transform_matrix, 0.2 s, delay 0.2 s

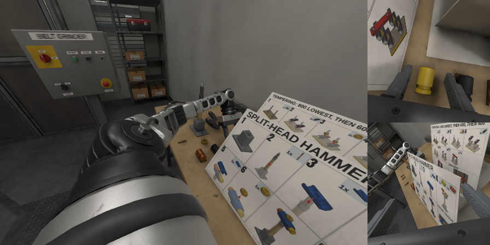R 366 -101 315, 30 88 -37, 84 -43 -34, 110. L 483 397 70, -3 -53 -85, -100 5 0, 56. Base. Head 66 33. Camera 76 81 463, 34 76 -55, 91 -41 0
right matrix: 0.456 0.837 0.302 0.366 0.210 -0.431 0.878 -0.101 0.865 -0.337 -0.372 0.315; gripper: 0.110
left matrix: -0.045 -0.999 -0.029 0.483 -0.845 0.053 -0.532 0.397 0.533 0.001 -0.846 0.070; gripper: 0.056
base: 0.000 0.000 0.000
head: 1.149 0.582

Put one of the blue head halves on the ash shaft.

right matrix: 0.456 0.837 0.302 0.366 0.210 -0.431 0.877 -0.101 0.865 -0.337 -0.372 0.315
left matrix: -0.037 -0.999 -0.025 0.483 -0.845 0.045 -0.532 0.386 0.533 0.001 -0.846 0.029
